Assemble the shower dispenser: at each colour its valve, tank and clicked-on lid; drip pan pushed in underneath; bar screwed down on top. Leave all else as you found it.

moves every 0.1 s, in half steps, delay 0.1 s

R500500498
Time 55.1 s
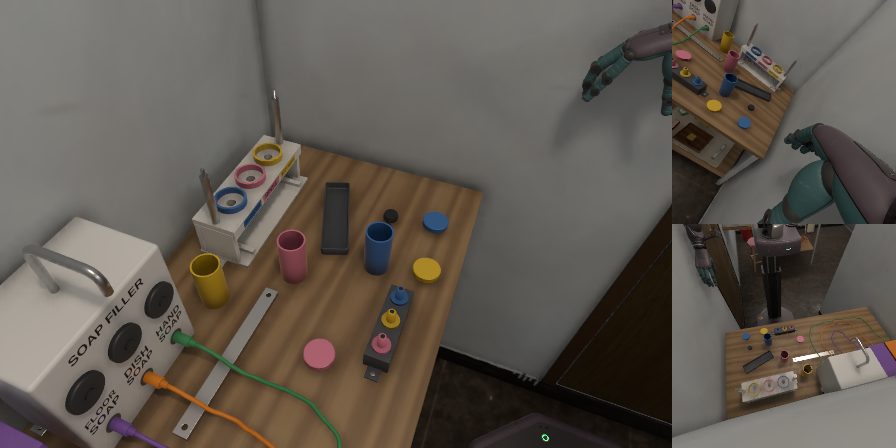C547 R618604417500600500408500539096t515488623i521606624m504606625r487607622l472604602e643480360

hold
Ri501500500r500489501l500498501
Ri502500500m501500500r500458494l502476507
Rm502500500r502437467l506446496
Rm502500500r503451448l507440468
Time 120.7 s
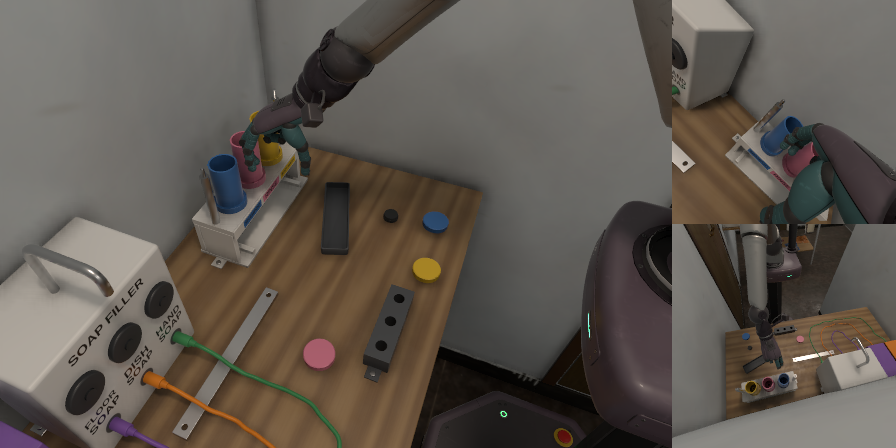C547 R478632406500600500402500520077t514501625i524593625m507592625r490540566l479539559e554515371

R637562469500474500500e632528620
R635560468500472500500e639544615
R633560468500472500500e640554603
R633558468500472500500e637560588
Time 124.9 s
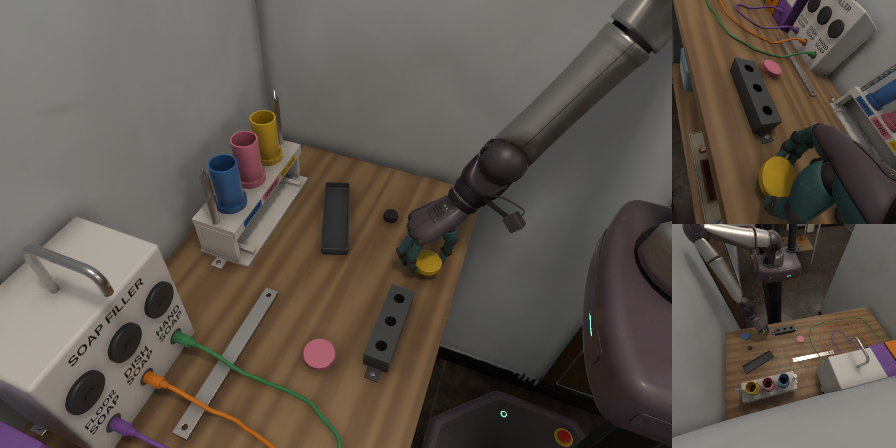C547 R542674391500600500404500471046t515513624i523573625m505573625r490540559l479540553e617551411

R407426562500518500500
R398426568500518500500
R393426571500518500500r499501499l500501499
R393426571501518502500
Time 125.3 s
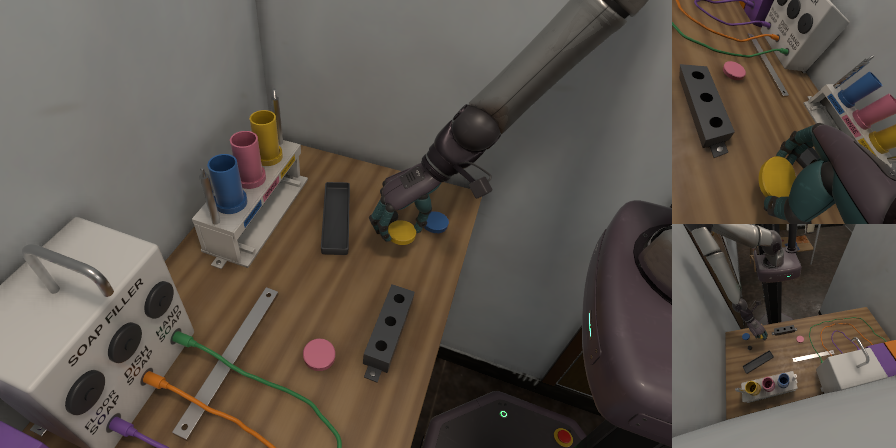C547 R526661403501600500402501482046t515513624i524573625m506574625r490541557l478541551e599535406

R393426571501520502500
R393426571501520502500r500502499
R392426573500520500500
R395426572500520500500e396464443
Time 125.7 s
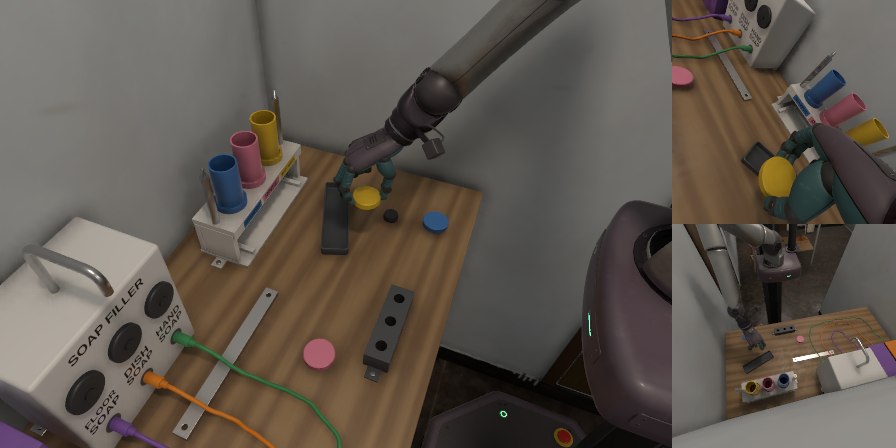C547 R510650415500600500400500492046t515513624i524573625m506574625r490543556l478542551e583527399

R395426572502518500500e398474443
R395424572502518500500e406486447
R393424571502518500500e411498452
R393424571500520500500e416510457
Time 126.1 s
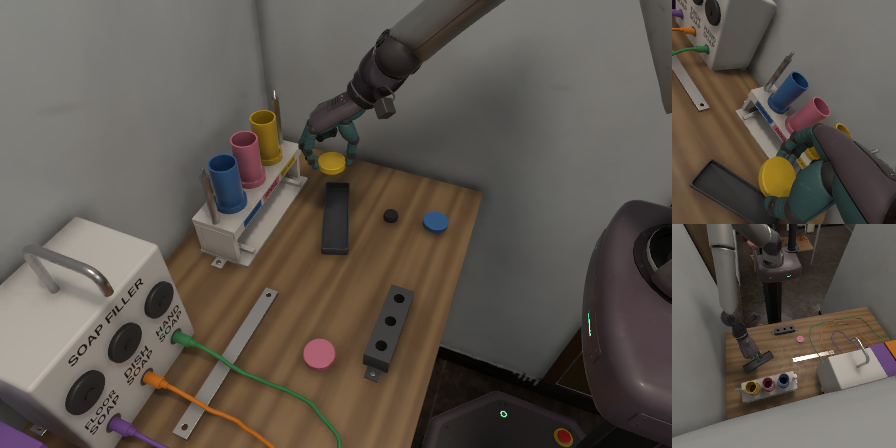C547 R493639427501600500400501502046t515513624i524573625m506574625r490543556l478542551e568523391

R395426572500520500500e419520462
R395428572502520500500e421532469
R395432572502518500500e424544476
R402448565502516500500e428558485
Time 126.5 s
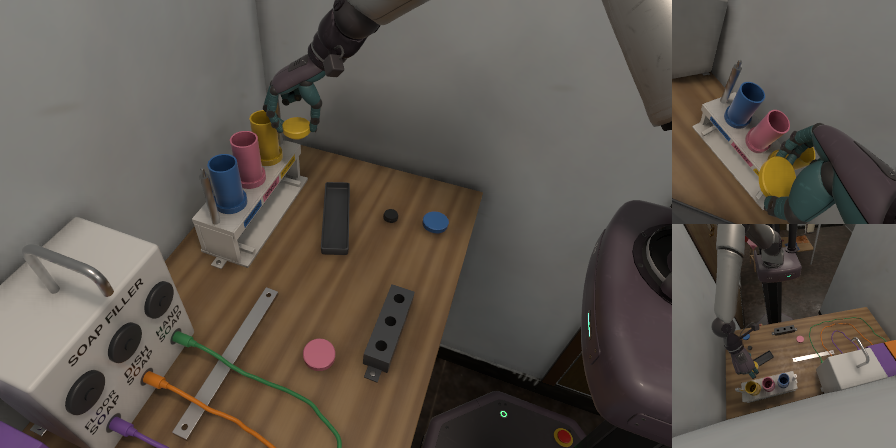C547 R476628439501600500401501513046t515513624i524573625m506574625r490543556l478542551e555527386

R412466559502516500500
R436496543501512502500
R459516527501510502500
R481520512
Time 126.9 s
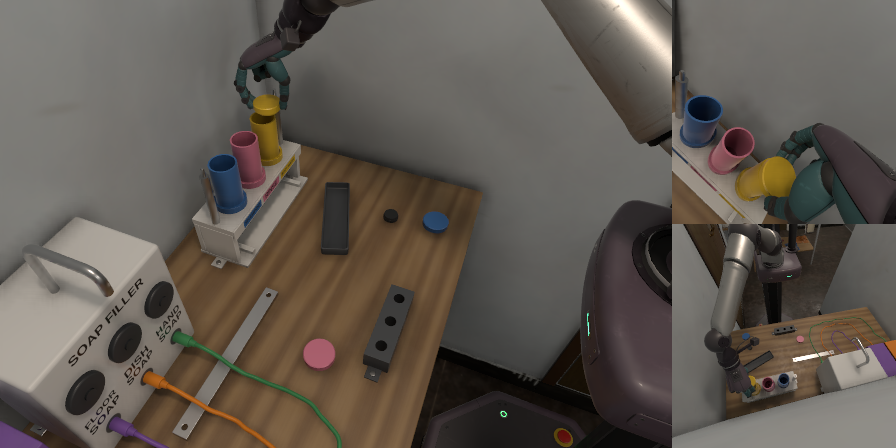C547 R465624447501600500402501520046t515513624i524573625m506574625r490543556l478542551e547535385

R493514504
hold
hold
hold
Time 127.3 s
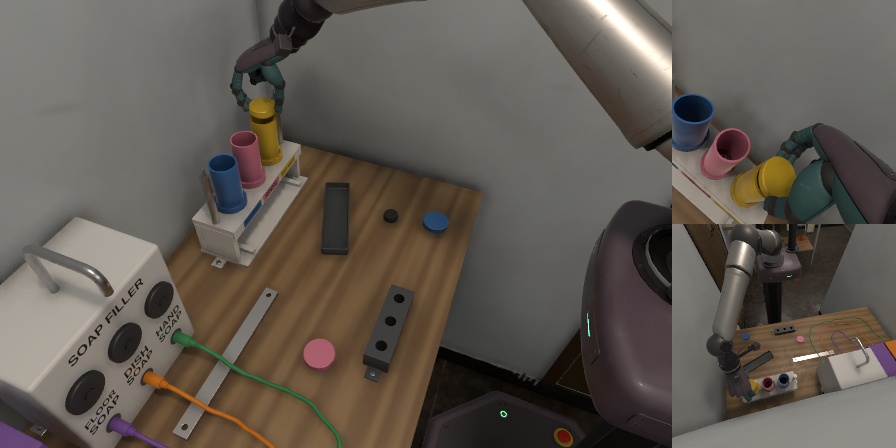C547 R464627449500600500402500522046t515513624i524573625m506573625r490543556l478542551e545539386

R500504500
R498510501
R498516501
R498522500
R500522498
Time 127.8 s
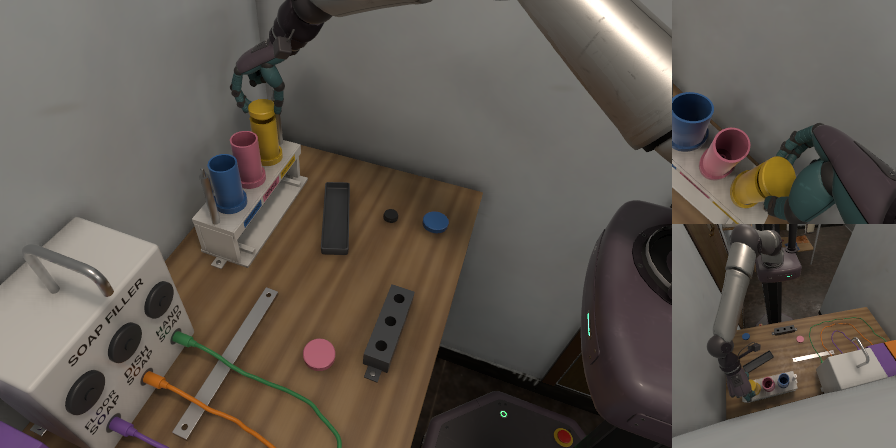C547 R463629449500600500402500522046t515513624i524573625m506573625r490543556l478542551e545541387

R502522499
R502522499
R503522497
R505528497
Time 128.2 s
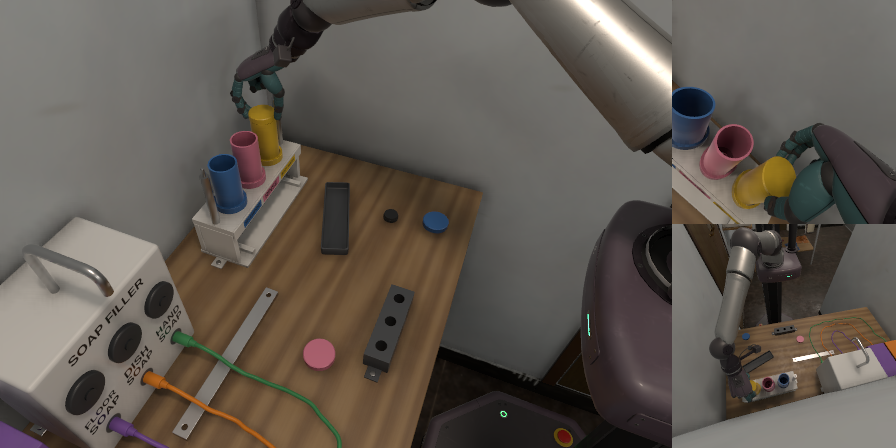C547 R463631449500600501402500522046t515513624i524573625m506573625r490543556l478542551e545542387

R505534497
hold
hold
hold
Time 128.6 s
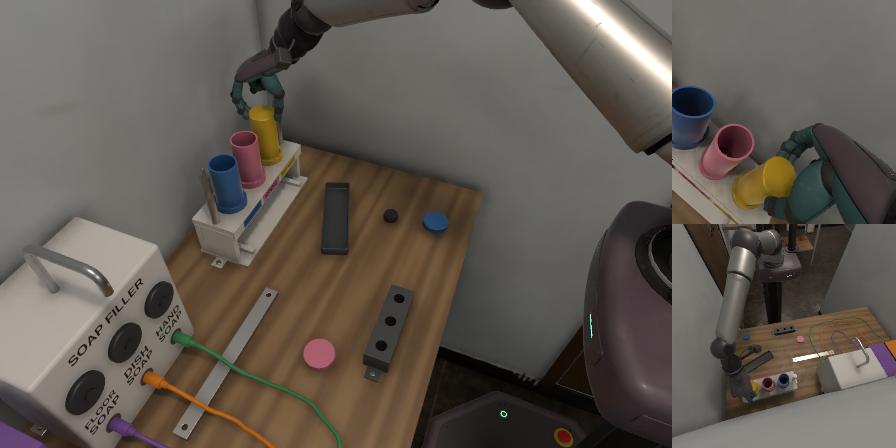C547 R463632449500600501402499522046t515512624i524573625m506573625r490543556l478542551e544543387

R504516499t503537491i498483496m499483494
R504504499t501513499i499494499m500494499
R504496499t500499500i500501500m500501500
R504488499t500497500i500503500m501503500
R504472499t500496500i500505500m500505500
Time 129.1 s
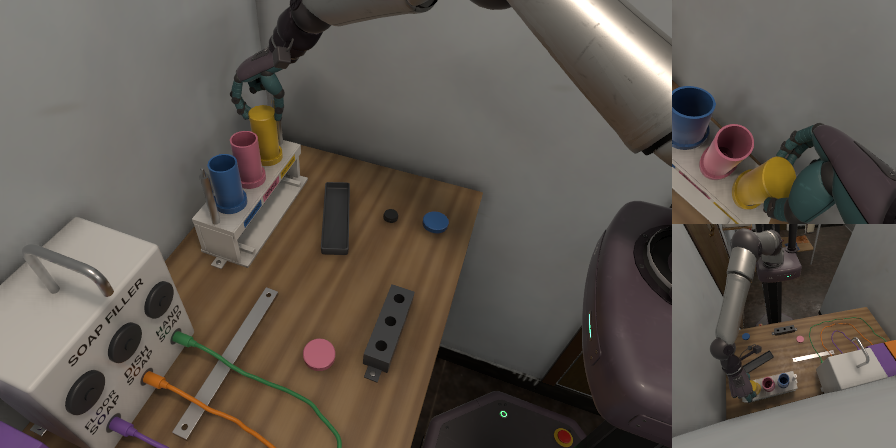C547 R463632449500600500402500522050t515510624i524574625m506574625r490543556l478542551e545542387

R505454495500500500500t500488499i500517500m500517500r500498503l500498504
R512440484i500517500m500517500r500499503l500499503
R520440466500502500500t500495500i500511500m500511500r500498506l501498506
R537460439500504500500r500499504l501499504
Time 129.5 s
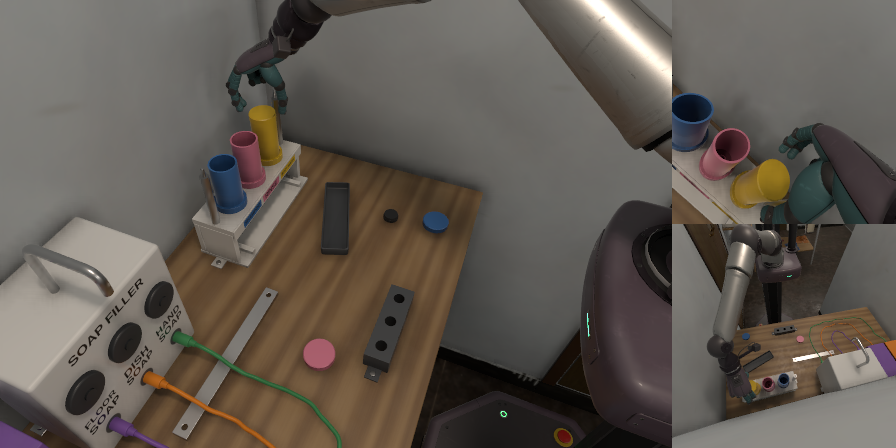C547 R464625448500600500402500522077t515499624i524591625m506591625r490542559l478540554e546536385

R551486413t500502501r500500502l500500503
R564514396500506500500r500500502l500500502
R568534387r500500502
R570548385500506500500t500501500r500500502
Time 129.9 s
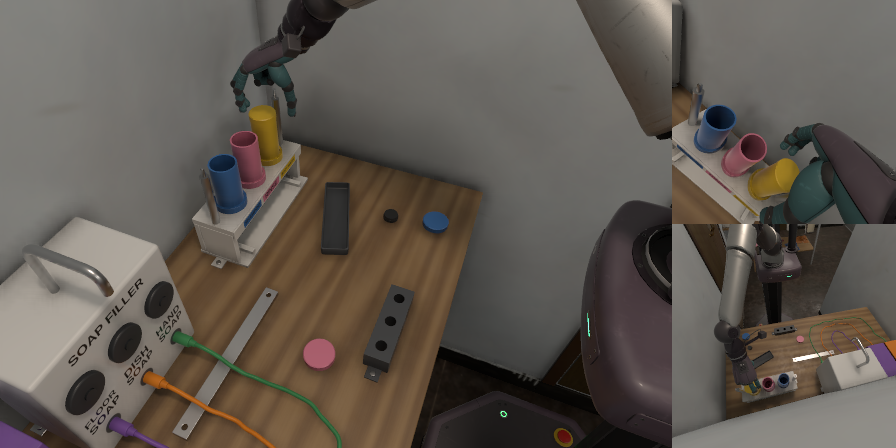C547 R471623435500600501403500524077t515501625i524592625m506592625r490541563l478539558e553522379

R569556383498506500500r500500502l501500501
R567562382499506498500
R563562379r500499501
R556564378500504498500r500499501
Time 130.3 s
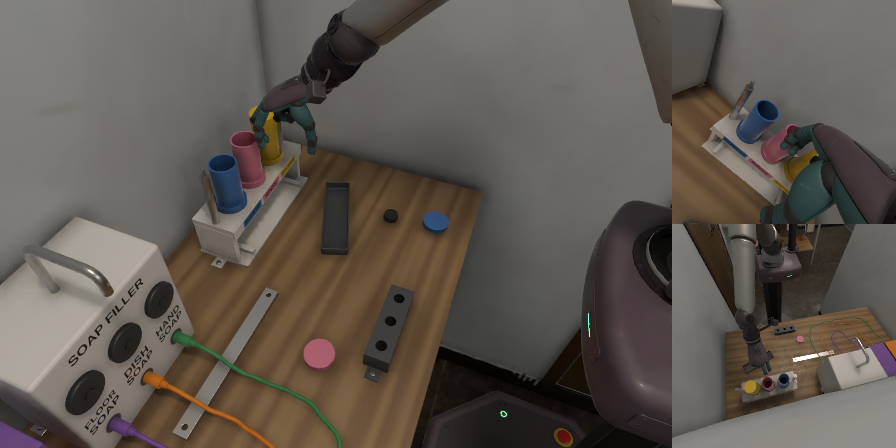C547 R480632416500600500404500528076t515501625i524592625m506592625r490541565l479539559e560517379

R552564375500506500500
R546562375500506500500e541534563
R540560374500506500500e529548567
R532558372500506500500
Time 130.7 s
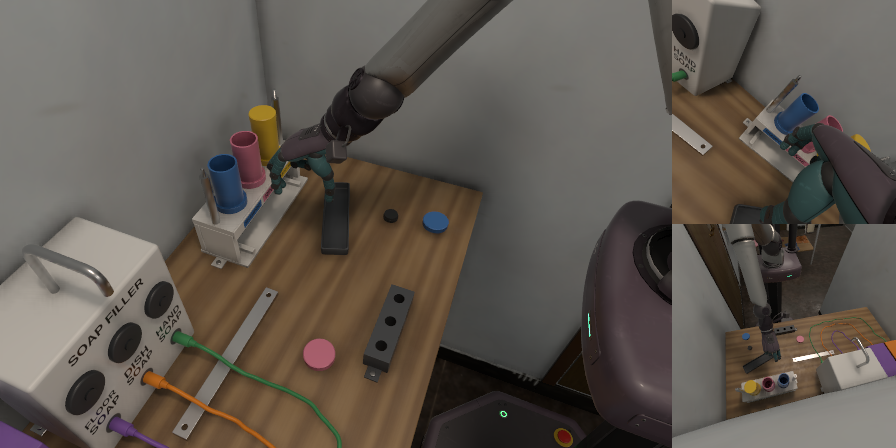C547 R488643397500600500405500531076t515502625i524592625m506592625r490540566l479539559e567520387

R529560369
R523560368500504500500
R519560369500506502500
R515560368e435580513
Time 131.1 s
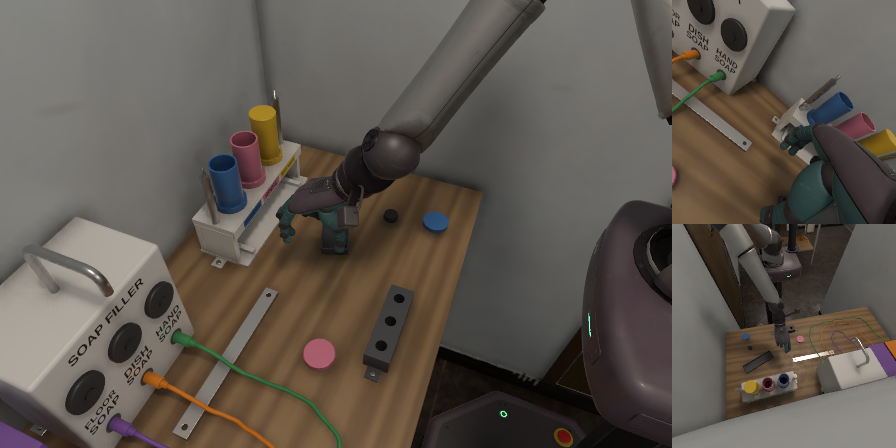C547 R491652376501600500406500533076t515502625i524592625m506592625r490540566l479539559e563531394

R513560367498506500500e425584503
R514562372500506500500
R512562380500506500500
R510560404
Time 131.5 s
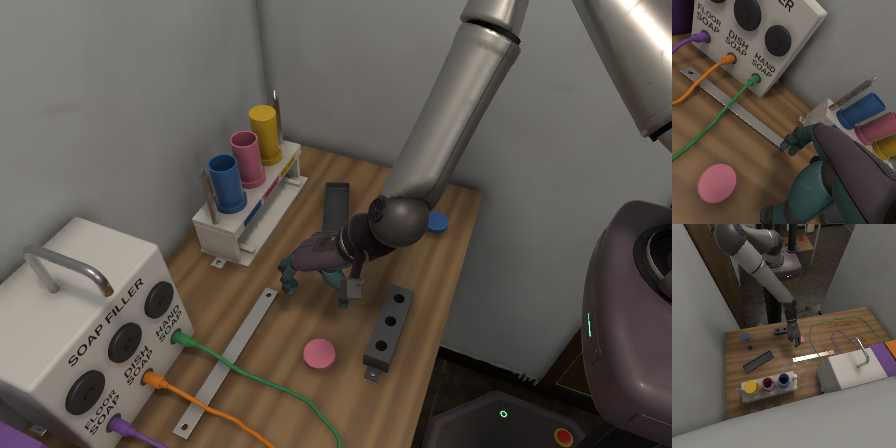C547 R493662356500600500407500536076t515502625i524592625m506592625r490540566l479539559e551544394

R508554432
R506538465500502500500
hold
hold
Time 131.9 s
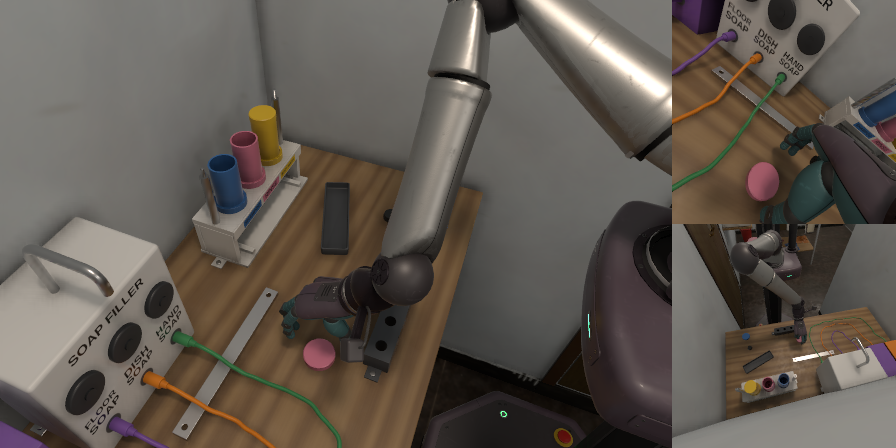C547 R493670345500600500407500538076t515501625i524592625m506592625r490540566l479539559e544552391

R502502499
hold
hold
R502510500t500504500i500495500m500495500
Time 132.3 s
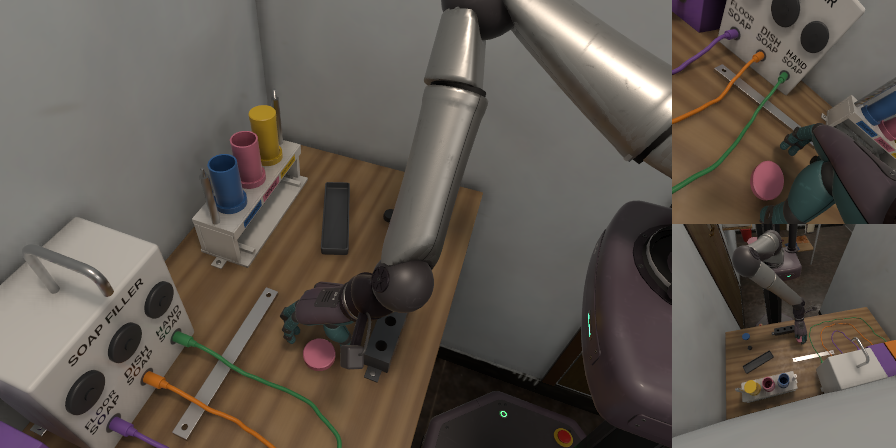C547 R493671345500600500407500538076t515501625i524592625m506592625r490540566l479539559e543553391

R502522500e498528508
R502534500t500504500i500495500m500495500e494540507
R502540500t500504500i500495500m500495500
R502538500t500504500i500495500m500495500
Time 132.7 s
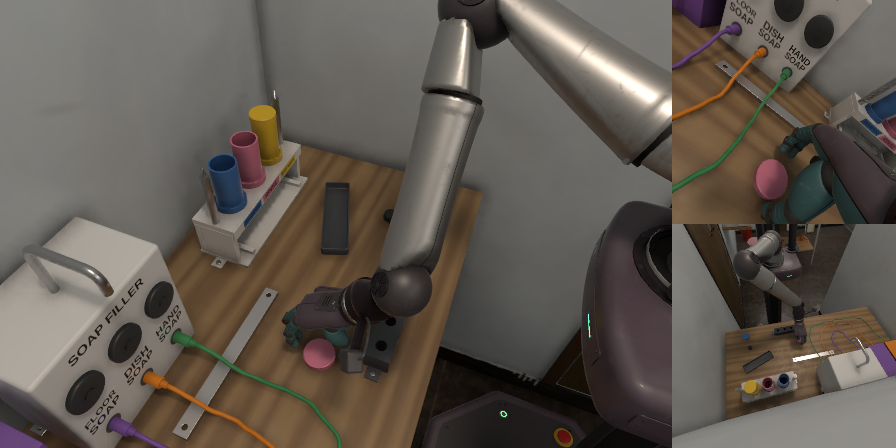C547 R493675345500600500407500538065t515506625i524586625m506586625r490540566l479539559e543558392

R502532500t500504500i500495500m500495500
R502520500t500504500i500495500m500495500
R502512500t500504500i500495500m500495500
Rt500504500i500495500m500495500
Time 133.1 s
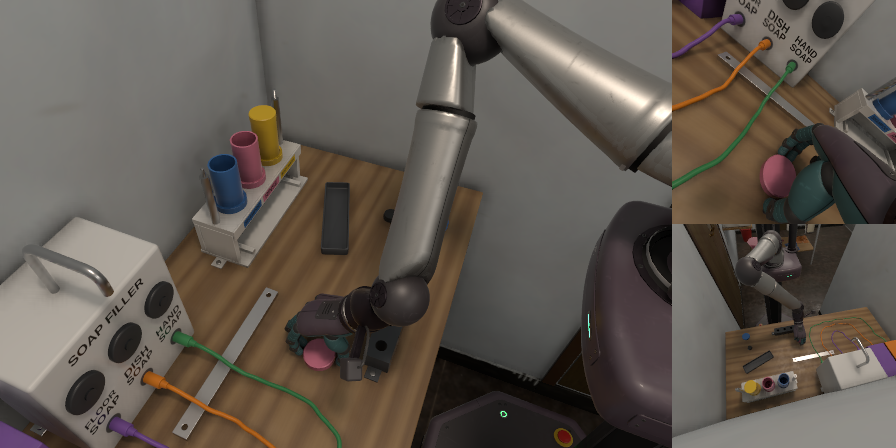C547 R493680345500600500407500538053t515511625i524579625m506580625r490540566l479539559e541562392

Rt500504500i500495500m500495500
Rt500499500i500495500m500498500
Rt500509499m500496499
Rt502527495i499489498m500489497r500500498l500500498
Rt504543487i498482495m499482493r500500497
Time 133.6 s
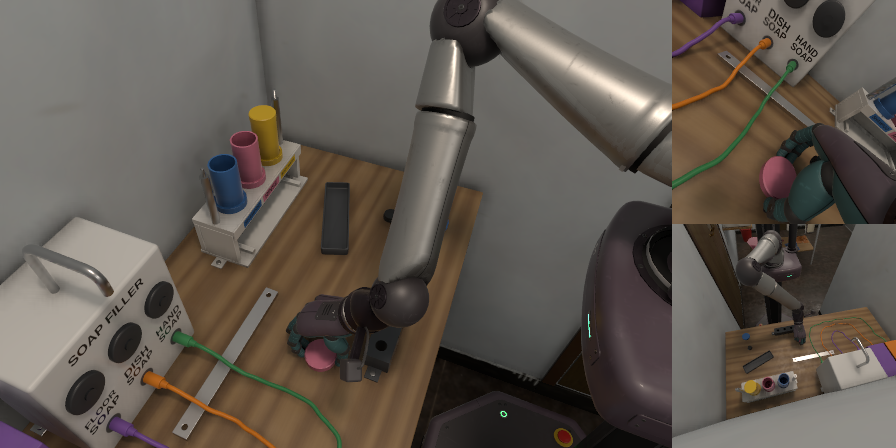C547 R493680345500600500407500538049t515513624i524576626m506576625r490540566l479539559e541562392

Rt505545485i497479494m499479492r500500497l501500497
Rt505545484i497476493m499476491r500500497
R502496500m500477492r500500497l501500497
R502478500t504545484i498476494r500500497
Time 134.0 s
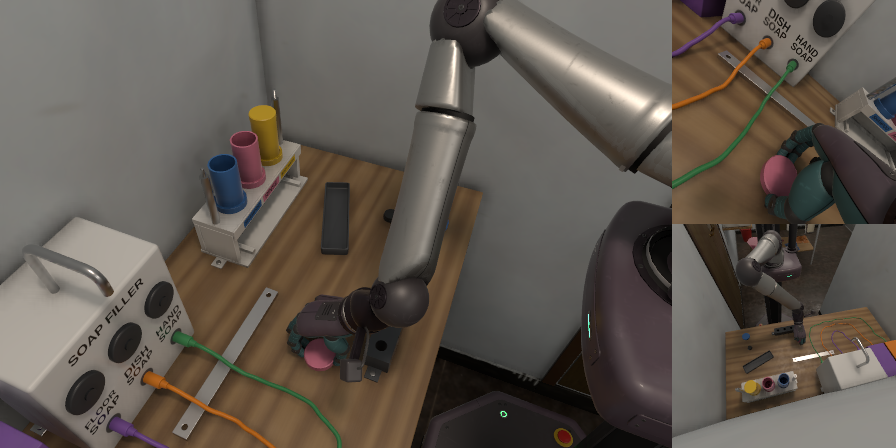C547 R493680345500600500407500538046t515515624i524575625m505576625r490540562l479539556e541562392

R499458504r500500497l500500498
R490430524500498502500r500501497l500500498
R481414547e547406511
R470406573500496500500l500501498e561396512
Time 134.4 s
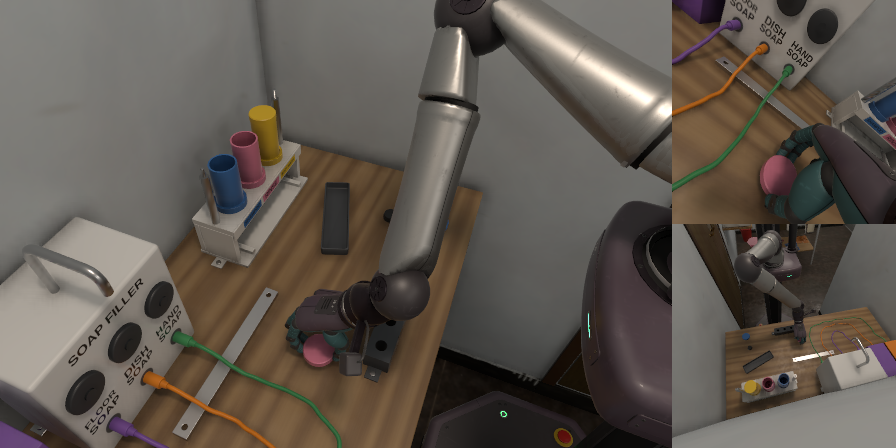C547 R492673347500600500407500538046t515515624i524575625m506576625r491540558l479539553e545553392

R462408592500494500500r499501498
R455414604500494500500
R451420612500494500500
R451422612498494500500r500502499l500501499
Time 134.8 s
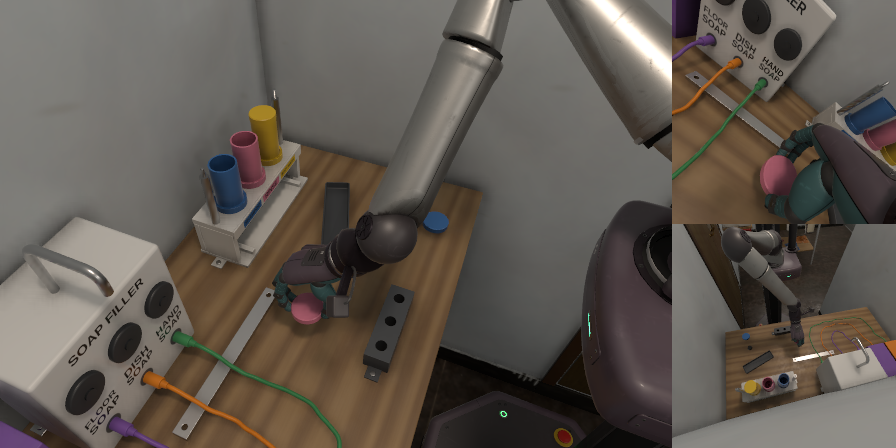C547 R486659361500600500406500535046t515515624i524575625m506576625r490541556l479540552e554537392

R450424614500494500500
R450424614500494500500
R451424612500494500500
R453428604500494502500
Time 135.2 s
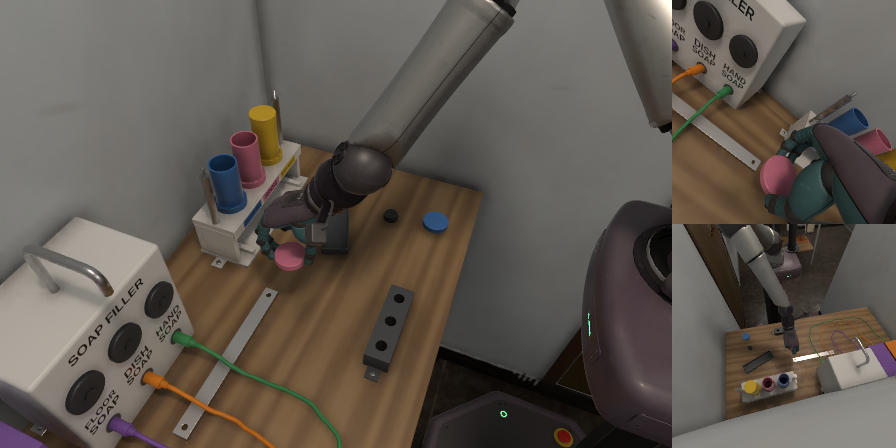C547 R480649377501600500405501532046t515515624i524575625m506576625r490543556l478541551e558527387

R455432594499494504500
R456432590501494504500e437462376
R453426596501494502500e434482388
R451422603501494502500e444502417
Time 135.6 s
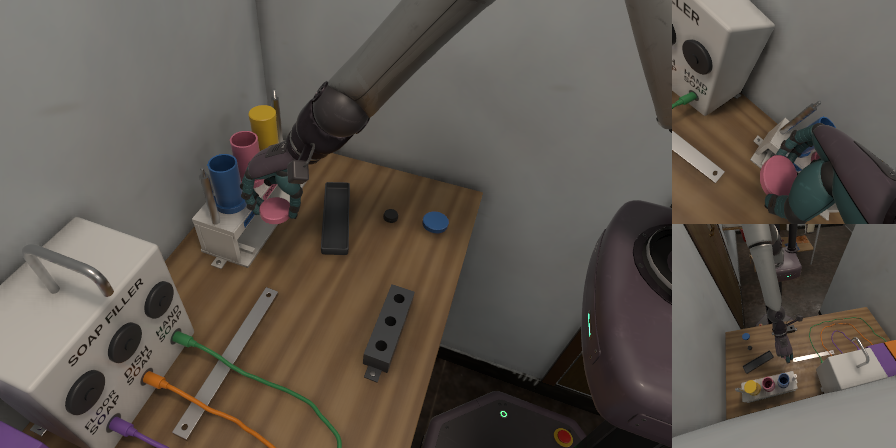C547 R472638395500600499404500529046t515515624i524575625m506576625r490543556l478541551e548517367

R451422612502494500500e453518454
R454426617500494498500e460532486
R452432618500494498500e464544512
R452448614e466556531
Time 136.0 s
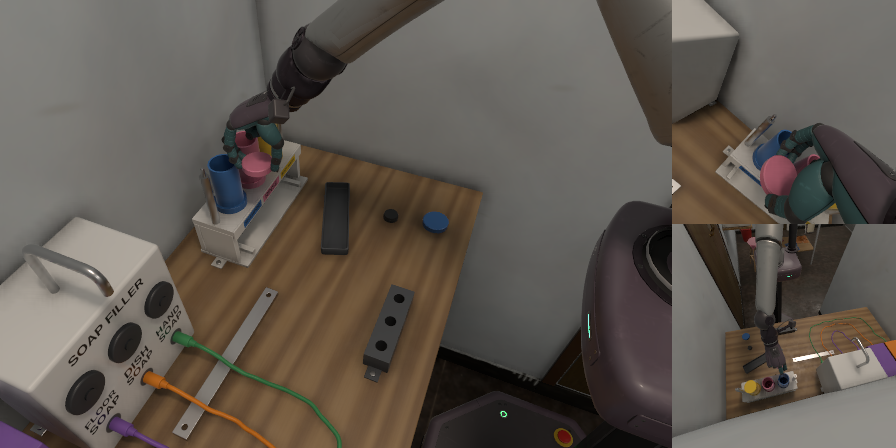C547 R465627410499600500403500526046t515515624i524575625m506576625r490543556l478541551e543519361

R459474603500496500500e469566542
R468502583502496500500
R479528555
R489536530
